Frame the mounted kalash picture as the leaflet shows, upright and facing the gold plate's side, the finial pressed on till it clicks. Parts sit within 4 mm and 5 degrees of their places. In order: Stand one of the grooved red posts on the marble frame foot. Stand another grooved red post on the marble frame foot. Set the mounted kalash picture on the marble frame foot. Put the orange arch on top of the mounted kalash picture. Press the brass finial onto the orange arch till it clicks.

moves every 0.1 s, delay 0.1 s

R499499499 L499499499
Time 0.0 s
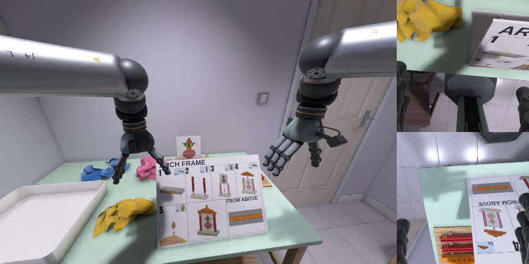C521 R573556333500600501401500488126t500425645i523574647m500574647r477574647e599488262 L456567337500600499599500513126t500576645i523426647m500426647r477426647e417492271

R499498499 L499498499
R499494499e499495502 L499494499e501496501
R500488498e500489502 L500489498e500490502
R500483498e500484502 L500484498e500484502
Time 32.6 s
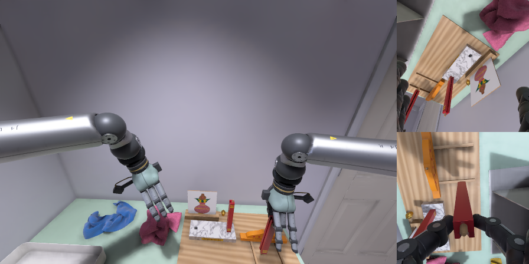C521 R568615332500600501493501400016t500483645i523589640m500516647r477587640e623529285 L464597342526596512456500590126t500576645i523426647m500426647r477426647e390521282

hold
hold
R496499500500504499500t500507497m500489496r500501500
R492499503500509499500t500515493m500478490
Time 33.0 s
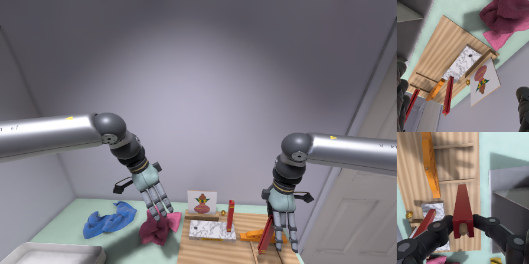C521 R568615332500600501492501400014t500483645i523589640m500515647r477587640e623529285 L464597342526596512456500590126t500576645i523426647m500426647r477426647e390521282

R486500506500517500500t500523488i500504497m500466481r500499501
R480501509500524500500t500525487i500503498m500464478r500495503
R475501511500530500500i500501499m500464478r500493504
R471501513500534500500r500493503e473492522
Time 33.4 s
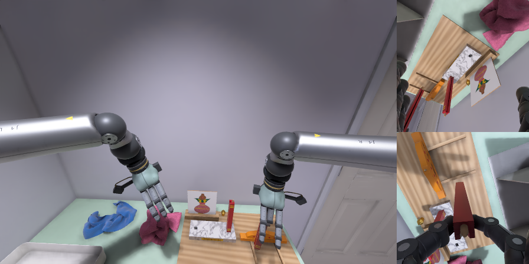C521 R562615336501600500463501407011t500485644i523589640m500514646r477585641e618528290 L464597342526596512456500590126t500576645i523426647m500426647r477426647e390521282

R471501513500536499500r500495502e470486520
R470501513500537499500i500502499r500496502e469489520
R470501513500538500500e471496520
R471501513500537500500e473502520
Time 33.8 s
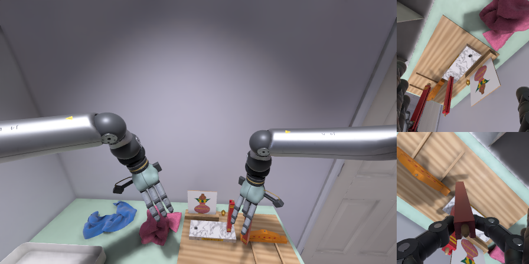C521 R549616343501600499421501439011t500485644i523586642m500514646r477579644e606523299 L464597341526596512456500590126t500576645i523426647m500426647r477426647e390521282

R471501514500537500500e474504519
R471502514500537500500e472506519
R471502514501537500500e473505516
R471501513501536500500e471499513
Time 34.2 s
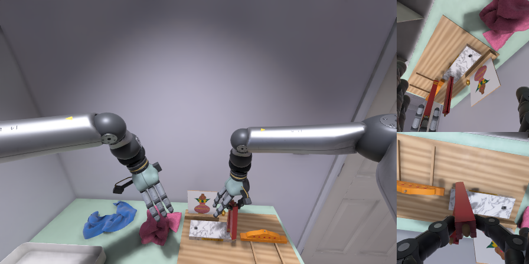C521 R537617349501600498400501491012t500485644i523589640m500515646r477578645e595525307 L464597341526596512456500590126t500576645i523426647m500426647r477426647e390521281

R471500513501536501500e471499512
R472501513500537501500e472505513
R471502513500537500500
R471502513501537500500e470506511
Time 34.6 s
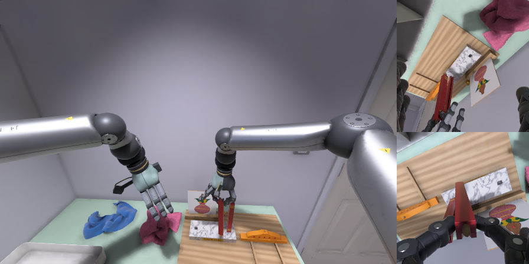C521 R522619356499600498414500550012t500485644i523589640m500515646r477578645e580527314 L464597341526596512456500590126t500576645i523426647m500426647r477426647e390521282

R472501513501536500500e469502508
R472501513501536501500e469506508
R471501513501537501500
R472501513501536500500
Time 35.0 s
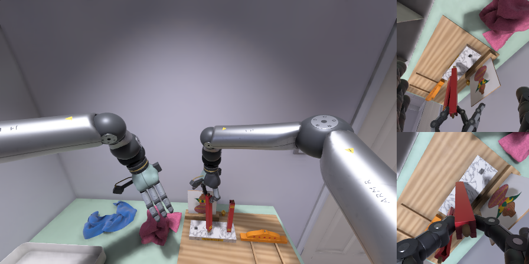C521 R512619362498600499447500585012t500485644i523589640m500515646r477578645e571527316 L464597341526596512456500590126t500576645i523426647m500426647r477426647e390521281

R473503513501535500500
R475505512501532500500
R480509509501526500500
R487511506501518501500
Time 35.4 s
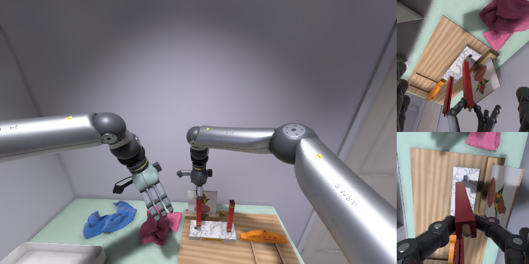C521 R500621368498600501495499600012t500485644i523589640m500515646r477578645e558533320 L464597341526596512456500590126t500576645i523426647m500426647r477426647e390521281

R494510502500509501500
R499507500500503500500
R501504499501501500500
hold
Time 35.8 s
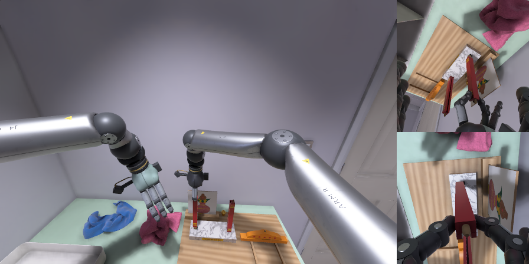C521 R497626369498600501507499600012t500485644i523589640m500515646r477578645e553538321 L464597341526596512456500590126t500576645i523426647m500426647r477426647e390521281

hold
hold
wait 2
R502499498
hold
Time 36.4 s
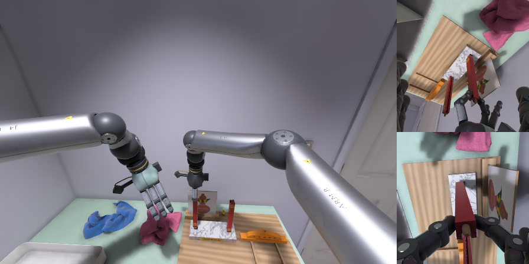C521 R497626369498600501507499600012t500485644i523589640m500515646r477578645e554538321 L464597341526596512456500590126t500576645i523426647m500426647r477426647e390521281

hold
hold
R502500498e497499500
R502501498502500500500e498498500
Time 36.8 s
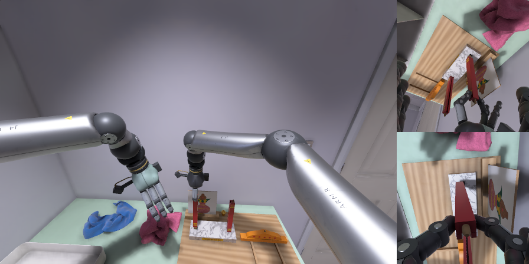C521 R498626369498600501507499600012t500485644i523589640m500515646r477578645e554538321 L464597341526596512456500590126t500576645i523426647m500426647r477426647e390521281

R502504497503500499500
R502506497504500499500
R501509497
R501511498502501500500
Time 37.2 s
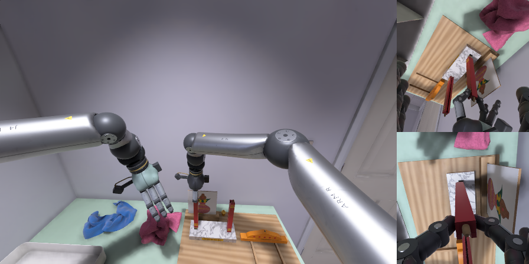C521 R498628369499600505507495600012t500485644i523589640m500515646r477578645e556538321 L464597341526596512456500590126t500576645i523426647m500426647r477426647e390521281

R501513498
R501512498500500500500t500523489m500463477
R501509498
R501505499
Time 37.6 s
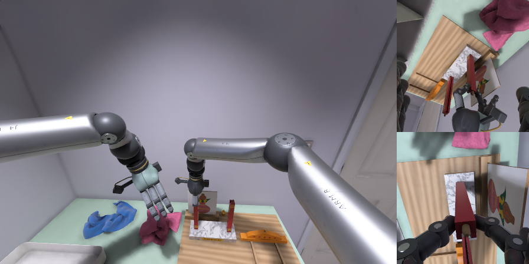C521 R498633368499600507508494599012t500485644i523589640m500515646r477578645e556541322 L464597341526596512456500590126t500576645i523426647m500426647r477426647e390521281

R501502499
hold
hold
hold
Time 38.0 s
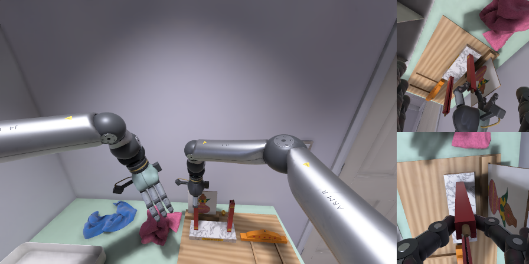C521 R498635369499600507508494599012t500485644i523589640m500515646r477578645e556542322 L464597341526596512456500590126t500576645i523426647m500426647r477426647e390521281

Rt500515494i500499500m500470485r500499500
Rt500503501i500496502m500489496
Rt500472508i500496502m500519506r500498501
Rt500447502i500494502m500551502r500497501
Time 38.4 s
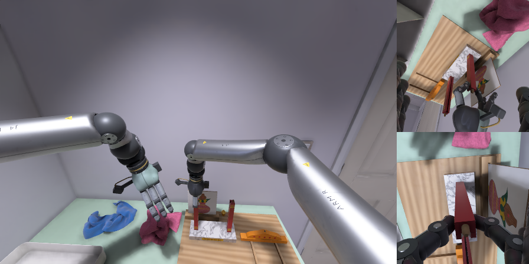C521 R498635369499600506508494599018t500480647i523582644m500515647r477577645e556542322 L464597341526596512456500590126t500576645i523426647m500426647r477426647e390521281

Rt500447499i500492502m500549502
Rt500461495m500532498
Rt500479494m500520495
Rt500491497m500514496
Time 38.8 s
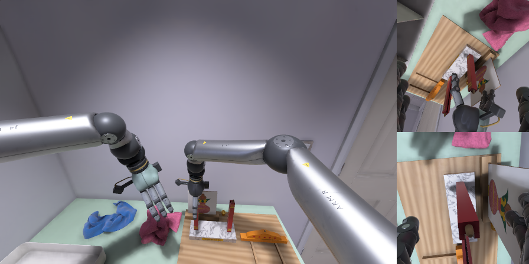C521 R498635369499600506508494599116t500430647i523573647m500564650r477574646e556542322 L464597341526596512456500590126t500576645i523426647m500426647r477426647e390521281

Rt500494497m500510497
Ri500501500
Rt500497499
hold
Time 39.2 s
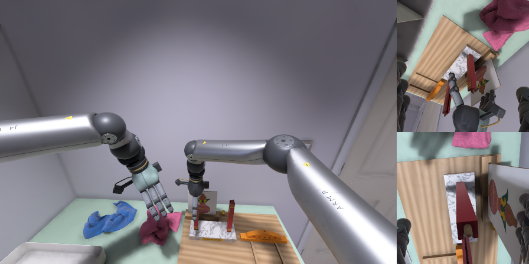C521 R498635369499600506508494599126t500426645i523574647m500573647r477574646e556542322 L464597341526596512456500590126t500576645i523426647m500426647r477426647e390521281

R500497498t500503500i500496500m500497500r500496500
R500493498t500508500i500493500m500494500r500493500
R501486499500499500500t500511500i500490500m500491500r500490500
R502478500500498500500t500511500i500490500m500490500r500490500
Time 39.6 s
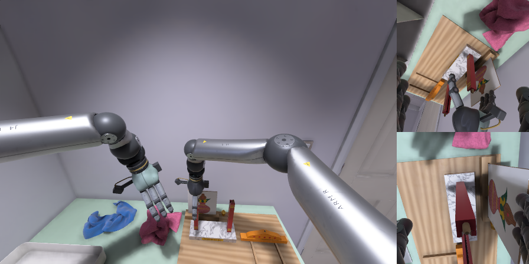C521 R498632368499600506507494600118t500431645i523567647m500567647r477567647e556540322 L464597341526596512456500590126t500576645i523426647m500426647r477426647e390521281

R502474501500494500500t500509500i500490500m500490500r500489500
R502476503500487500500t500507500i500490500m500490500r500489500
R503481506500480500500t500506500i500489500m500490500r500489500e494486496
R504489508499473500500t500506499i500489499m500490499r500489500e493488496
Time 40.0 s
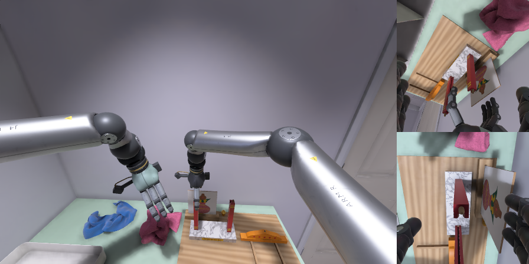C521 R499623370498600506489494599096t500441646i523554647m500555647r477553647e556534320 L464597341526596512456500590126t500576645i523426647m500426647r477426647e390521281

R505495509499468500500t500507499i500489499m500490499r500489500
R506498511499465500500t500507500i500489500m500489500r500488500
R506498511499465500500t500508500i500489500m500489500r500488500
R505498510500465500500t500509500i500489500m500488500r500488500
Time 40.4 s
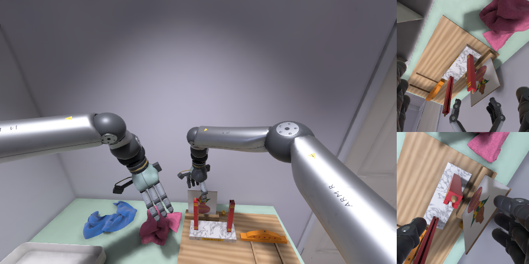C521 R501622375496600503448495585080t500447645i523543646m500544647r477542647e555532319 L464597341526596512456500590126t500576645i523426647m500426647r477426647e390521281

R505498509500466499500t500510500i500488500m500488500r500488500
R506497511500465499500t500510500i500488500m500488500r500488500
R505497511500465500500t500510500i500494500m500490500r500495500
R505498510500465500500t500510500i500495500m500495500r500495500e484508501
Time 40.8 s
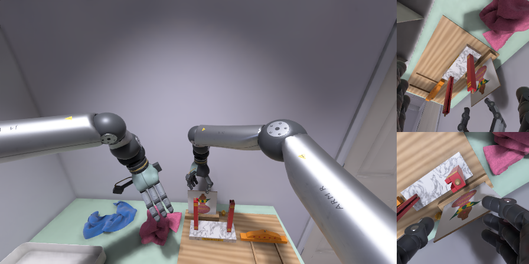C521 R502621380496600501412496548056t500457645i523530647m500530647r477528647e550530318 L464597341526596512456500590126t500576645i523426647m500426647r477426647e390521281

R505499510500465499500t500511500i500496500m500496500e483511501
R505499510500465499500t500512500r500498500e480512501
R505498509500465499500t500503499i500498500m500497500r500498500e481508499
R504499507500465500500t500510498i500494499m500494499r500494499e483508499
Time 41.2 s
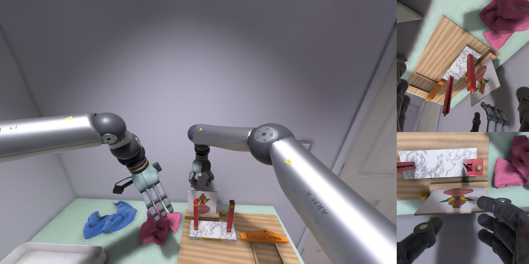C521 R504620385498600499400498491038t500469645i523525646m500525647r477525647e542533318 L464597341526596512456500590126t500576645i523426647m500426647r477426647e390521281

R504498506501465500500t500503500i500500501m500499500r500500499e485510500
R503498503501465500500t500504500i500499500m500499500r500499500e487509500
R503499502501465499500i500502500m500503500r500503500
R502499501501465499500r500502501e489505499
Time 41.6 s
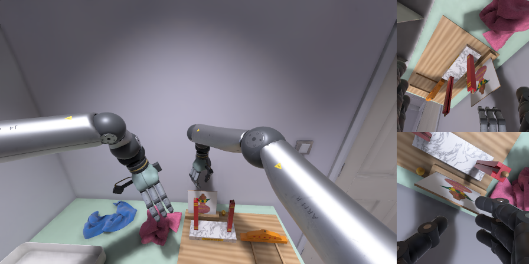C521 R505620387499600499415498448032t500473645i523524647m500523646r477523646e539535318 L464597341526596512456500590126t500576645i523426647m500426647r477426647e390521281

R502499500501465500500m500502500e492508501
R502500500501465500500
R503500501501466500500e495504500
R503501500501468500500e495507501
